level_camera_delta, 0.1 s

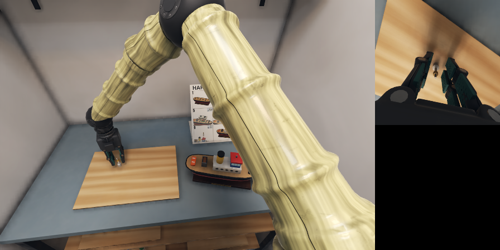R -314 609 490, 1 100 -1, 94 -1 35, 30. Camera 660, 0 65 76, 100 0 0

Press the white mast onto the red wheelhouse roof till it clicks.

R500515499500500500500
